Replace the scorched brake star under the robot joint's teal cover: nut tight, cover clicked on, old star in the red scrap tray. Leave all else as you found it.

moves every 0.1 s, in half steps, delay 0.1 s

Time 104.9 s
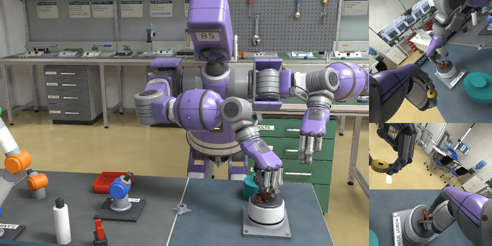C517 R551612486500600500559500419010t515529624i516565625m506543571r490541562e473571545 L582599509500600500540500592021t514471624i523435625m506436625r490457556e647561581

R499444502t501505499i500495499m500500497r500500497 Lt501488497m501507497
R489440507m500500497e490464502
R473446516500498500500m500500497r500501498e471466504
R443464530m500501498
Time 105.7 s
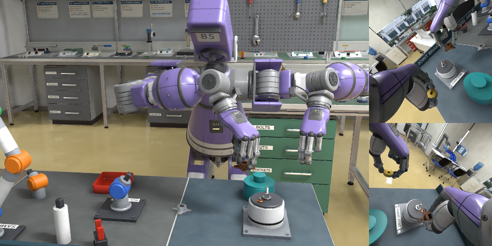C517 R534596495500600499560499420012t516528624i515566625m506544565r490542558e455564549 L582599509500600500540500592021t515472624i523435625m507436625r490457556e647561581

R402502553t500511497i501490497m500500498e405504550
R402502553t501513497i502488497m500501499r500501499e409504557
R402502553t501514496i502487496
R401500555502498501500
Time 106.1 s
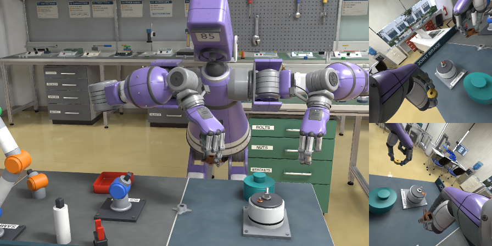C517 R514596506500600499561499420011t515528624i515565625m506545563r490543557e434565559 L582599509500600500540500592021t515472624i523435625m507436625r490457556e647561581

R401500555
R401500555
R401500555
R401502555
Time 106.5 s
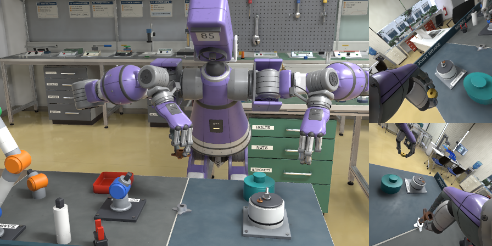C517 R493596517500600499561499421011t515529624i515565625m506545563r490543556e417568576 L582599509500600500540500592021t515472624i523435625m507436625r490457556e647561581

R402502553e446500604
R401500555500498500500e455494611 Lt502487496
R401498555
R403498552
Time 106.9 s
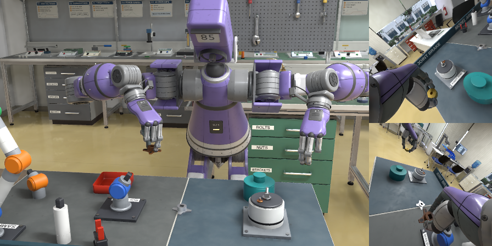C517 R471596529500600499562499421011t515529624i515565625m506545563r490543556e405568599 L582599509500600500540500592021t515472624i523435625m507436625r490457556e647562581

R405504550503498500500t501511497i502489497m500500499
R406506551t501512497i502488496
R410514550t501513497i502487496
R432540537t501509498i501491498
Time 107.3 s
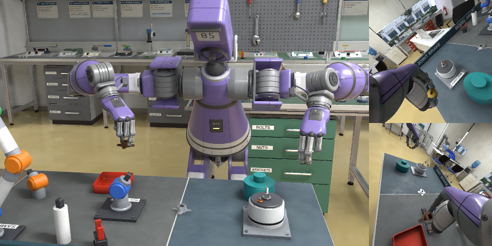C517 R450596541500600499563499422011t515529624i516565625m506545562r490543556e401567622 L582599508500600500540500592021t516472624i523435625m507436625r490457556e647561581

R456564523t501505499i500495499m500500501
R478576510502498501500r500499501
R495578503m500499502 Lt500487497m499506498
R500564500t500506498i501493498
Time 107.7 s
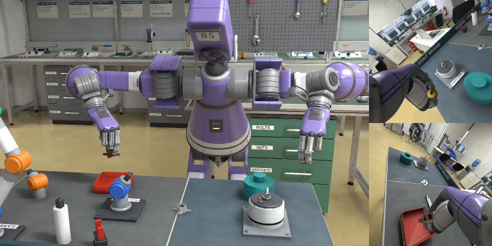C517 R440608546500600500563500422012t516528624i515566625m506545563r490543556e402566634 L582599509500600500540500592021t516472624i523435625m507436625r490457556e647561581

R500544500t500508498i501492498m500500501
R500522500t500509498i501491498m500501500
Rt500506499i501495499
hold
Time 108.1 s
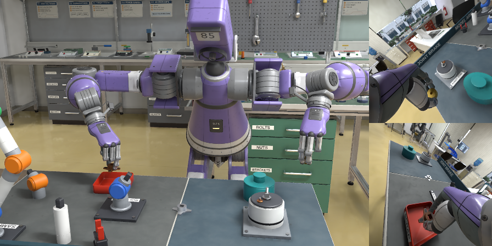C517 R440619546500600500563500423012t516528624i515565625m506545564r490542557e402566634 L582599509500600500540500592021t516472624i523435625m506436625r490457556e647561581

Rt500505499m500500501
R501498498r500500501
R502500488
R504502477
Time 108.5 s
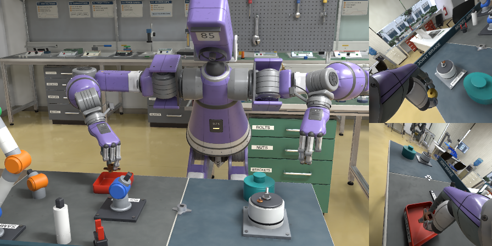C517 R440618546500600500563500423012t515528624i515566625m506545564r490542557e402566634 L582599509500600500540500592021t516472624i523435625m506436625r490457556e647561581

R504514474 Lt499487496
R501528480
R501544490
R500554497t500504499i500495499
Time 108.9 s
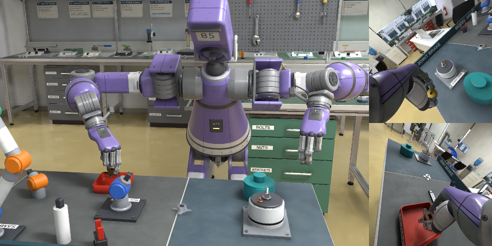C517 R441621542500600500563500423012t515528624i515566625m506545564r490542558e401568629 L582599508500600500540500592021t515471624i523435625m506436625r490457556e647561581

R500544500t500501500i500498500
R500530500t500499500i500501500
R500514500500502500500t500499500i500501500
R500504500t500498500i500502500
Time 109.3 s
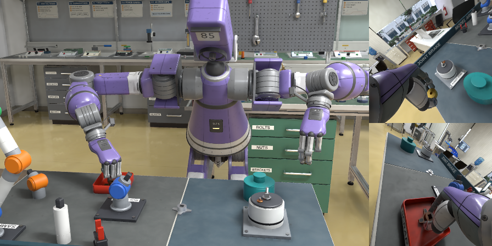C517 R441631541500600500563500423013t515527624i515567626m506545564r490542558e401569627 L582599509500600500540500592021t515471624i523435625m506436625r490457556e647561581

Rt500498500i500503500
Rt500497500i500503500
Rt500497500m500499504r500499503
Rm500499506r500499505
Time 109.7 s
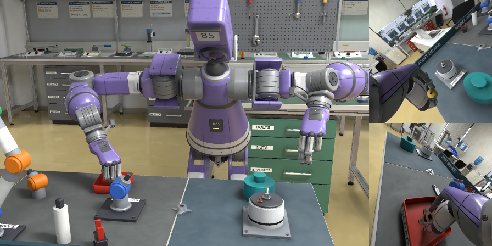C517 R441631541500600500563500422018t515525624i515570626m506545565r490542558e401570627 L582599509500600500540500592021t515471624i523435625m506436625r490457556e647561581

R500498500m500499507r500499505
R500484500m500500502r500499505
R500464500m500500502
R500444500500502500500m500500502
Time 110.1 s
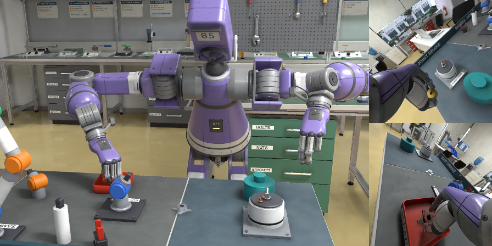C517 R441629541500600500563500422019t515523624i515571626m506544571r490541564e401569627 L582599509500600500540500592021t515471624i523435625m506436625r490457556e647561581

R500426500m500500503r500500501
R500408500500502500500
R504398498500504500500t500498500i500502500m500500502
R518400489500504500500t500497500
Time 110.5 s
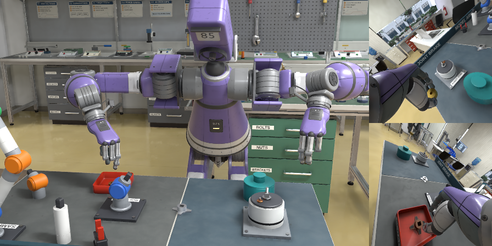C517 R441612541500600500561500421019t515523624i515571626m507544573r490541566e401567629 L582599509500600500540500592021t515471624i523435625m506436625r490457556e647561581

R536416476500504500500
R560446457500504500500e501502422 Le499500502
R579474444500504500500e507502403
R592490439500504500500e516500392
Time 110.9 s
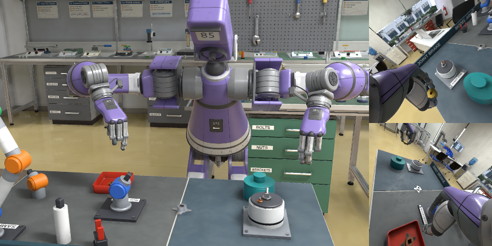C517 R451596534500600500559500419023t515520624i515573626m507543575r490541566e401568619 L582599509500600500540500592021t515471624i523435625m506436625r490457556e647561581

R592500439500504500500
R593500437500504500500
R592500439498504499500
R592500439498504499500
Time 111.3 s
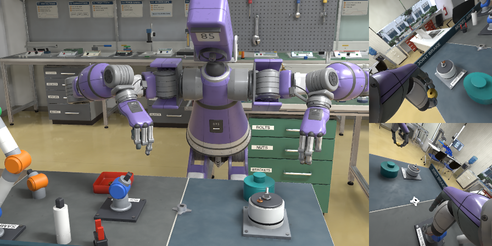C517 R470596521500600501556501417023t515520624i515573626m507543575r490541566e406568595 L582599509500600500540500592021t515471624i523435625m506436625r490457556e647562581

R593502437e554494406
R588516441500504500500e555498418
R575532449497504500500e550510435
R554562465497504500500e534524460
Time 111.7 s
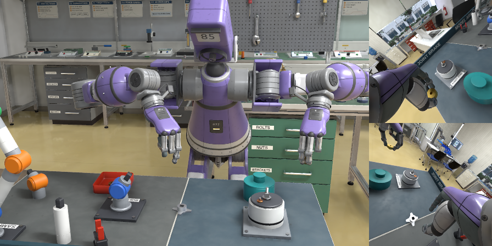C517 R490598508500600501554501416023t515520624i515573626m507543575r490541566e418567575 L582599509500600500540500592021t515471624i523435625m506436625r490457556e647562581

R528588482498504499500
R508594494500504500500
R501584498
R499566502
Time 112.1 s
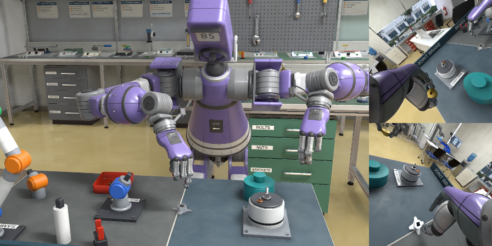C517 R495613504500600500552501414023t515520624i515573626m507543575r490541566e423574569 L582599509500600500540500592021t515471624i523435625m506436625r490457556e647562581

R499544502
R499522502
R500508500
hold
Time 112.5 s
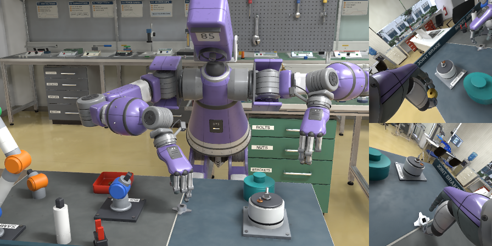C517 R495623504500600500552500414023t515520624i515573626m507543575r490541566e423580570 L582599509500600500540500592021t515471624i523435625m506436625r490457556e647562581

Lt501488497m500507497
hold
R498508499
R498518499
R500530500
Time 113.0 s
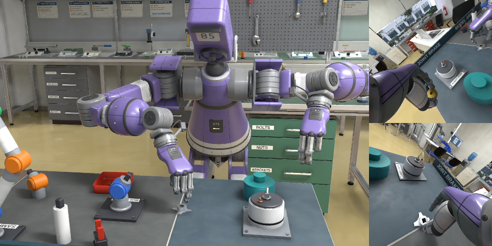C517 R495624504500600500552500414023t515520624i515573626m507543575r490541566e423580570 L582599509500600500540500592021t515472624i523435625m506436625r490457556e647562581

R500536500t500504500i500496500
R500532500498502499500t500506500i500494500e500510503
R500524500i500494500
R500512500t500505500i500493500
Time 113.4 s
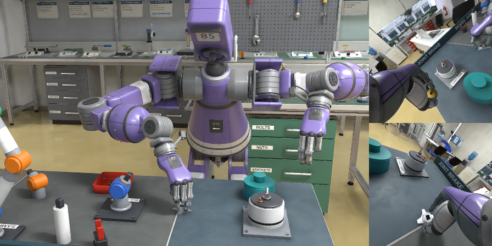C517 R495631504500600500551500414019t515523624i515570626m507543575r490541566e423583571 L582599509500600500540500592021t515472624i523435625m506436625r490457556e647562581

Rt500504500
Rt500504500i500498500
Rt500505499i500494498m500500499
Rt501510497i502489496m500500497r500500498
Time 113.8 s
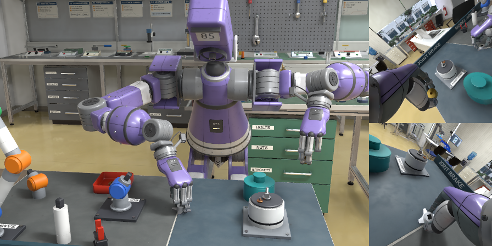C517 R495632504500600500551500414013t515527625i515565626m507543575r490541566e423583571 L582599509500600500540500592021t515472624i523435625m506436625r490457556e647562581

Rt501514496i502484495r500500497
R500496500m500500497
R500484500t501515496m500500497r500500497
R500464500m500500497r500500497
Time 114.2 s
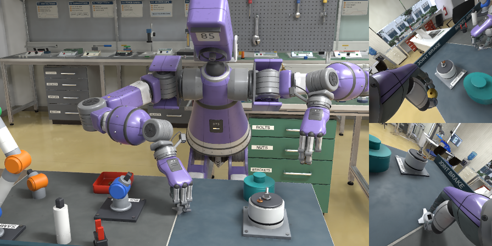C517 R495632504500600500551500414011t515527624i515564625m507544572r490541563e423583571 L582599509500600500540500592021t515472624i523435625m506436625r490457556e647562581

R500436500500498500500m500500497
R500414500m500500497r500500497
R501398498502496501500e501448490
R508396499m500500497r500501497e507446485
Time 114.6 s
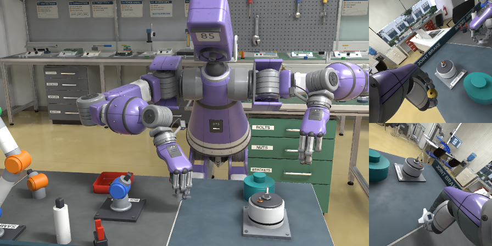C517 R495619504500600499551499414011t515527624i515564625m507544568r490541560e423578570 L582599509500600500540500592021t515472624i523435625m506436625r490457556e647562581

R529404491500496500500e522452474
R552418482500494500500m500500497r500501498
R579446473
R595476468500496500500m500501498r499501499
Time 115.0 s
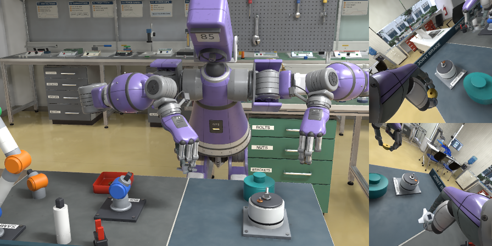C517 R501599502500600500555500416011t515527624i515564625m507544565r490542557e428568564 L582599509500600500540500592021t515472624i523435625m506436625r490457556e647562581

R601494465500496500500
R605498463500496500500e593488450
R606500465e593484459
R604500465498498499500
